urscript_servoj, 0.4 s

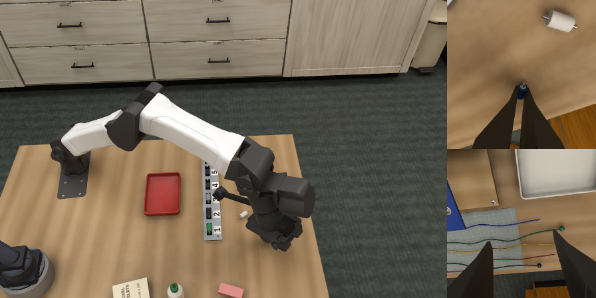R joints 1 23 75 80 91 0, 397 -298 127, 3 -2 -100, 0 100 -2, 75. L joints 34 55 48 59 91 -19, 507 24 18, 27 -16 -95, 78 62 12, 10. Camera 360 -414 822, 8 66 -75, 99 -13 -1
servoj([0.0139, 0.4029, 1.3107, 1.4032, 1.5892, 0.0087]) # right
rq_move(0) # right
servoj([0.5849, 0.9534, 0.8395, 1.0255, 1.5847, -0.3307]) # left
rq_move(222) # left

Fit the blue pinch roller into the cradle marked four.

servoj([0.5639, 0.9374, 0.7753, 1.1562, 1.6058, -0.0921]) # left
rq_move(255) # left
